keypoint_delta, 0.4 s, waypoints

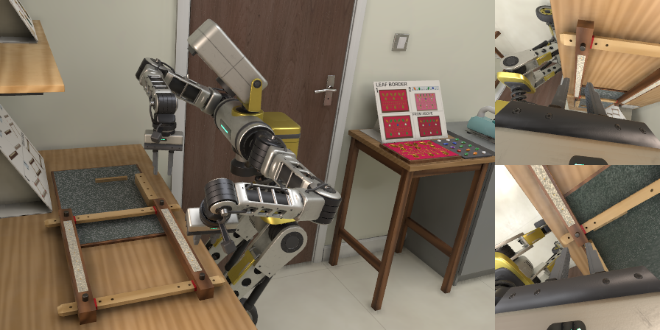R -200 635 1392, -1 100 -4, -99 -1 -12, 30. L -45 645 1042, -16 83 53, -96 0 -28, 30. Base. Camera 798, 4 39 92, 100 -9 0

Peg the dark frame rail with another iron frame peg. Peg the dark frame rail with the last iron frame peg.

R500482500500500500500500500 L500482500500500500500500500 B500500500
